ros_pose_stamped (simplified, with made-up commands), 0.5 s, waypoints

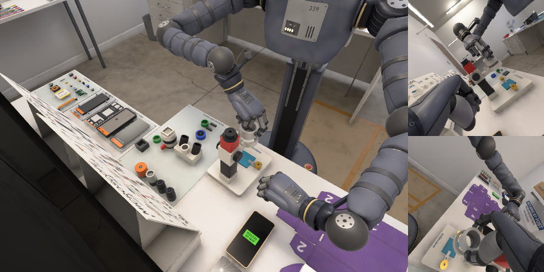R 458 14 198, 0 0 -100, 12 99 0, 52, tips 16 11 124, 24 78 125, 6 78 125, -10 43 56, -22 41 51. L 595 152 148, -12 -49 -87, 21 84 -50, 0, tips 21 -44 80, 17 -48 124, 6 -44 74, -10 -40 66, -22 -39 60. Base. Camera 942 232 754, -50 -42 -75, -59 80 -5
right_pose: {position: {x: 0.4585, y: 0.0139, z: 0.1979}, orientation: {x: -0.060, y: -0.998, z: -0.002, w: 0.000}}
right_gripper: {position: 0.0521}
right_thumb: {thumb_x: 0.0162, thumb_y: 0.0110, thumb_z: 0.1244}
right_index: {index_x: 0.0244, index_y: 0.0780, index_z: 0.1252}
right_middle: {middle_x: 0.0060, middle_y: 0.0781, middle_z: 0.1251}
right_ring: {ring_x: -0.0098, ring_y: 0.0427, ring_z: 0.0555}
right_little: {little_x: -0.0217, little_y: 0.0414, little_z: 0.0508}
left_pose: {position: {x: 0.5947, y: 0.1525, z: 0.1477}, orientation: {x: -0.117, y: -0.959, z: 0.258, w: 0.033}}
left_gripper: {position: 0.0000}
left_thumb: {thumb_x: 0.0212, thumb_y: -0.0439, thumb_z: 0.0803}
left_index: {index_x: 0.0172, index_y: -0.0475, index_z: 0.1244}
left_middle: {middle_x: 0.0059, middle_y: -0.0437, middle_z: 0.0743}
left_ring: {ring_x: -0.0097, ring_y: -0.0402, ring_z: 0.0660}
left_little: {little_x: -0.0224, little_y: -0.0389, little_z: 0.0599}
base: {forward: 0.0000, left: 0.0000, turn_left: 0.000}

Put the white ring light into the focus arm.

right_pose: {position: {x: 0.4579, y: 0.0142, z: 0.1828}, orientation: {x: -0.060, y: -0.998, z: -0.002, w: 0.000}}
right_gripper: {position: 0.0372}
right_thumb: {thumb_x: 0.0163, thumb_y: 0.0300, thumb_z: 0.1224}
right_index: {index_x: 0.0236, index_y: 0.0691, index_z: 0.1242}
right_middle: {middle_x: 0.0064, middle_y: 0.0691, middle_z: 0.1231}
right_ring: {ring_x: -0.0099, ring_y: 0.0429, ring_z: 0.0552}
right_little: {little_x: -0.0211, little_y: 0.0406, little_z: 0.0516}
left_pose: {position: {x: 0.5949, y: 0.1522, z: 0.1478}, orientation: {x: -0.117, y: -0.959, z: 0.257, w: 0.033}}
left_thumb: {thumb_x: 0.0217, thumb_y: -0.0446, thumb_z: 0.0811}
left_index: {index_x: 0.0170, index_y: -0.0469, index_z: 0.1245}
left_middle: {middle_x: 0.0059, middle_y: -0.0434, middle_z: 0.0742}
left_ring: {ring_x: -0.0098, ring_y: -0.0403, ring_z: 0.0662}
left_little: {little_x: -0.0222, little_y: -0.0390, little_z: 0.0605}
